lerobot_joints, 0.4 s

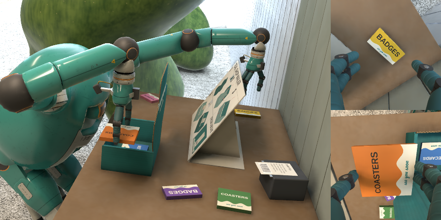R joints 145 101 -79 122 121 -105 -49, 384 -298 181, 0 1 -100, -26 96 0, 92, tips 0 -56 146, 12 54 147, -12 54 147. L joints 133 74 -97 36 -73 99 51, 623 510 119, 0 0 -100, 50 87 0, 91, tips 0 54 146, 12 -54 147, -12 -53 147. Torso joints 304. Base. Camera 866 -1379 728, -29 88 -37, 93 35 10
{"right_j1.pos": 145.3, "right_j2.pos": 101.3, "right_j3.pos": -79.1, "right_j4.pos": 122.0, "right_j5.pos": 121.4, "right_j6.pos": -105.2, "right_j7.pos": -49.1, "right_grip.pos": 73, "right_thumb_x.pos": 0.0, "right_thumb_y.pos": -55.5, "right_thumb_z.pos": 145.8, "right_index_x.pos": 11.5, "right_index_y.pos": 53.9, "right_index_z.pos": 146.9, "right_middle_x.pos": -11.5, "right_middle_y.pos": 53.6, "right_middle_z.pos": 146.8, "left_j1.pos": 132.6, "left_j2.pos": 73.6, "left_j3.pos": -97.5, "left_j4.pos": 36.3, "left_j5.pos": -73.2, "left_j6.pos": 98.9, "left_j7.pos": 50.7, "left_grip.pos": 72, "left_thumb_x.pos": 0.0, "left_thumb_y.pos": 54.2, "left_thumb_z.pos": 145.6, "left_index_x.pos": 11.5, "left_index_y.pos": -53.9, "left_index_z.pos": 146.7, "left_middle_x.pos": -11.5, "left_middle_y.pos": -53.3, "left_middle_z.pos": 146.6, "t1.pos": 304.5, "forward.pos": 0.0, "left.pos": 0.0, "turn_left.pos": 0.0}

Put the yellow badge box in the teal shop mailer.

{"right_j1.pos": 145.3, "right_j2.pos": 101.3, "right_j3.pos": -79.1, "right_j4.pos": 122.0, "right_j5.pos": 121.4, "right_j6.pos": -105.2, "right_j7.pos": -49.1, "right_grip.pos": 62, "right_thumb_x.pos": 0.0, "right_thumb_y.pos": -41.6, "right_thumb_z.pos": 146.0, "right_index_x.pos": 11.5, "right_index_y.pos": 43.0, "right_index_z.pos": 147.7, "right_middle_x.pos": -11.5, "right_middle_y.pos": 42.4, "right_middle_z.pos": 146.8, "left_j1.pos": 131.7, "left_j2.pos": 73.6, "left_j3.pos": -97.9, "left_j4.pos": 36.3, "left_j5.pos": -72.5, "left_j6.pos": 97.8, "left_j7.pos": 81.2, "left_grip.pos": 65, "left_thumb_x.pos": 0.0, "left_thumb_y.pos": 50.6, "left_thumb_z.pos": 145.6, "left_index_x.pos": 11.5, "left_index_y.pos": -47.9, "left_index_z.pos": 146.7, "left_middle_x.pos": -11.5, "left_middle_y.pos": -48.5, "left_middle_z.pos": 146.6, "t1.pos": 304.5, "forward.pos": -0.1, "left.pos": -0.1, "turn_left.pos": 0.0}
